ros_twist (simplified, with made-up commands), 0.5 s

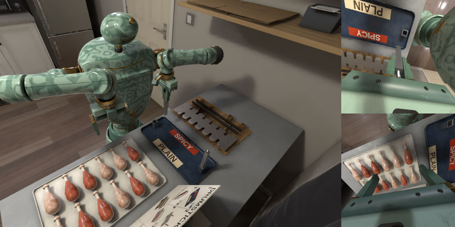R 406 -170 236, 0 0 -100, 0 100 0, 110. L 324 138 205, 1 1 -100, -99 -11 -1, 16. Base. Camera 905 -268 754, -58 44 -68, 56 82 6

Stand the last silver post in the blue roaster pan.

right_twist: {linear: {x: 0.000, y: 0.000, z: 0.000}, angular: {x: 0.00, y: 0.00, z: 0.00}}
right_gripper: {position: 0.110}
left_twist: {linear: {x: -0.016, y: -0.093, z: -0.030}, angular: {x: 0.00, y: 0.00, z: 0.00}}
left_gripper: {position: 0.000}
cmd_vel: {linear: {x: 0.000, y: 0.000}, angular: {z: 0.000}}
